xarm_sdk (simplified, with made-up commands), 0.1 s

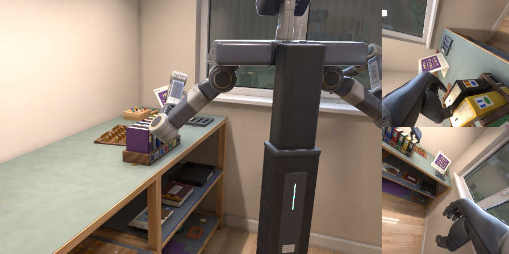R 323 -415 290, 14 0 -99, 78 62 11, 50, tips 15 14 124, 21 79 125, 4 79 125, -13 80 122, -27 82 109. L 501 389 171, 26 52 -81, -87 49 3, 23, tips 15 -20 123, 15 -71 126, 7 -45 63, -10 -43 56, -22 -41 52. Base. Camera -1234 522 590, 95 -14 -28, -14 -99 2
right.set_servo_cartesian([322.9, -415.2, 290.4, 173.8, 4.9, 127.8])
right.set_gripper_position(440)
right.move_thumb(14.5, 14.4, 124.0)
right.move_index(20.9, 78.9, 125.3)
right.move_middle(4.3, 79.4, 125.0)
right.move_ring(-12.7, 80.4, 121.5)
right.move_little(-27.2, 82.0, 109.2)
left.set_servo_cartesian([501.0, 389.1, 171.1, 177.6, 35.5, -120.6])
left.set_gripper_position(202)
left.move_thumb(14.9, -20.3, 123.4)
left.move_index(14.6, -71.1, 125.6)
left.move_middle(6.6, -45.1, 63.4)
left.move_ring(-10.3, -42.7, 56.5)
left.move_little(-22.0, -41.1, 51.6)
base.move(0.0, 0.0, 0.0)

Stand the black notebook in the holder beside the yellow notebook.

right.set_servo_cartesian([322.9, -415.3, 290.3, 173.8, 5.0, 127.8])
right.set_gripper_position(442)
right.move_thumb(14.7, 14.1, 124.0)
right.move_index(20.8, 79.6, 125.0)
right.move_middle(4.3, 79.4, 124.8)
right.move_ring(-12.8, 80.2, 121.5)
right.move_little(-27.3, 82.4, 108.8)
left.set_servo_cartesian([501.0, 424.0, 193.4, 179.1, 33.3, -118.8])
left.set_gripper_position(434)
left.move_thumb(14.9, 0.7, 124.4)
left.move_index(14.6, -92.2, 125.6)
left.move_middle(6.6, -44.3, 68.9)
left.move_ring(-10.3, -41.7, 60.5)
left.move_little(-21.9, -40.3, 55.3)
base.move(0.3, 0.1, 0.0)
